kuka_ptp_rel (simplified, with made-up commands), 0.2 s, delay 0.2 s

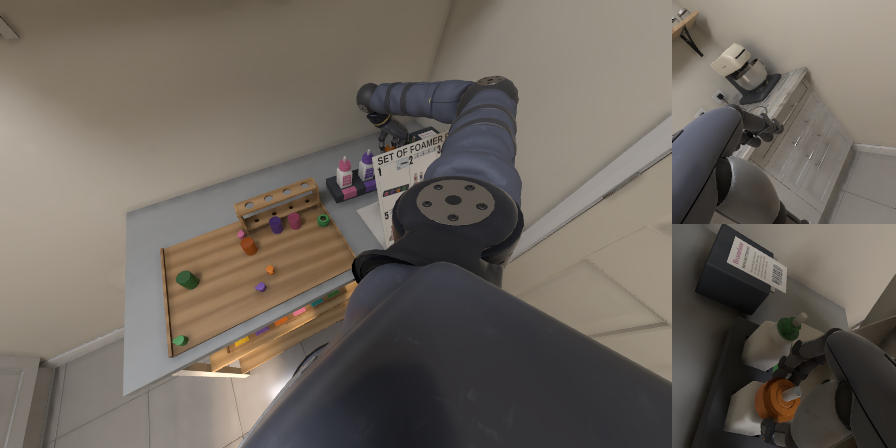R joints 73 86 -92 74 63 -93 127, 333 -720 127, 0 -1 -100, -70 -71 1, 34, tips 15 22 124, 24 71 125, 6 70 125, -10 43 56, -22 42 51. L joints 47 110 -47 141 44 -56 78, 429 420 316, 32 11 -94, -88 -32 -34, 96, tips 15 12 123, 21 -106 124, 4 -106 125, -13 -107 122, -28 -104 102. Torso joints 781. Base. Head -54 55. Camera 92 -58 632, 34 -46 -82, -81 -59 0

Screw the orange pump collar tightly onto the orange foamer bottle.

R: PTP_REL {A1 -1.50, A2 -4.71, A3 1.91, A4 -11.46, A5 5.42, A6 -4.03, A7 6.11}
R: GRIP(18.9)
R: SET_thumb({thumb_x 0.6, thumb_y -1.5, thumb_z 0.5})
L: PTP_REL {A1 0.03, A2 0.16, A3 -0.14, A4 -0.02, A5 -0.03, A6 0.22, A7 0.03}
